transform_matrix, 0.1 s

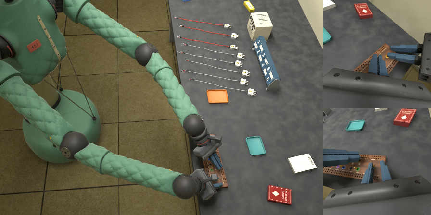R 1170 -171 831, 45 62 -64, 81 -59 0, 20. L 1146 -110 848, 72 -23 -65, -31 -95 -1, 2. Camera 1191 -701 2075, -27 49 -83, 88 48 1
right matrix: 0.373 0.810 0.452 1.170 0.519 -0.586 0.622 -0.171 0.769 0.003 -0.639 0.831; gripper: 0.020
left matrix: 0.619 -0.312 0.721 1.146 -0.207 -0.950 -0.233 -0.110 0.758 -0.005 -0.653 0.848; gripper: 0.002

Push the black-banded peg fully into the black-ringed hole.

right matrix: 0.380 0.809 0.448 1.170 0.524 -0.587 0.617 -0.171 0.762 0.000 -0.647 0.824
left matrix: 0.618 -0.311 0.721 1.147 -0.206 -0.950 -0.234 -0.110 0.758 -0.004 -0.652 0.848; gripper: 0.000
